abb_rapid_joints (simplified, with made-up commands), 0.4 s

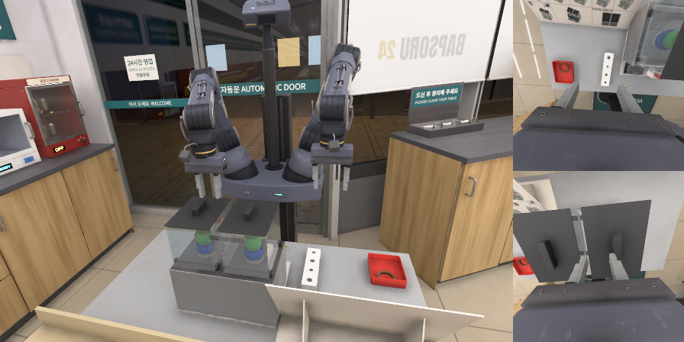R joints -31 45 -16 65 -8 78 20, 559 -61 1103, 0 0 -100, 0 -100 0, 40. L joints -6 16 -8 94 -19 69 5, 456 276 1101, 0 -1 -100, -1 -100 1, 72. Torso joints 575. Base. Camera 1234 288 1460, -89 -27 -37, -26 96 -7
T_ROB_R: MoveAbsJ [-31.0,44.7,-16.4,65.0,-7.8,77.8,20.4], v10, fine, tool0;
T_ROB_R: g_MoveTo 40.3;
T_ROB_L: MoveAbsJ [-6.0,16.4,-7.9,94.4,-18.7,69.4,4.6], v10, fine, tool0;
T_ROB_L: g_MoveTo 71.9;
Set_torso [575.2];
Set_base [0.0,0.0,0.0];

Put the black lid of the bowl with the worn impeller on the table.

T_ROB_R: MoveAbsJ [-37.2,53.4,-14.6,51.4,-6.2,85.3,28.2], v300, fine, tool0;
Set_base [0.1,0.0,0.0];
